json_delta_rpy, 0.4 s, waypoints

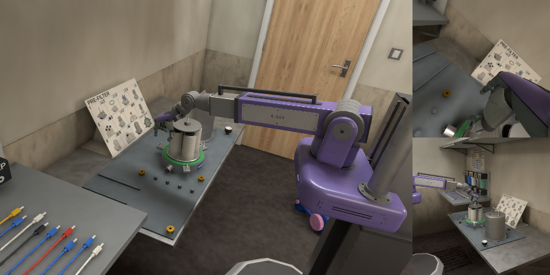R 690 -171 900, 0 -1 -100, 98 -20 1, 30, tips 15 13 122, 15 80 123, 7 36 87, -9 32 79, -18 33 70. Base. Camera 341 907 1555, 12 -86 -49, -97 -22 14

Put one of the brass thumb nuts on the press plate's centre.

{"arm": {"position": {"x": 50.7, "y": 44.9, "z": -83.6}, "rotation": {"roll": 0.5, "pitch": 0.0, "yaw": 3.6}, "grip": 0.26, "thumb": {"thumb_x": 0.5, "thumb_y": 6.0, "thumb_z": -0.9}, "index": {"index_x": 0.6, "index_y": -9.3, "index_z": -0.6}, "middle": {"middle_x": 0.0, "middle_y": -0.5, "middle_z": -1.5}, "ring": {"ring_x": 0.0, "ring_y": -0.6, "ring_z": -1.8}, "little": {"little_x": 0.1, "little_y": -0.4, "little_z": -0.7}}, "base": {"forward": 0.0, "left": 0.2, "turn_left": 0.0}}
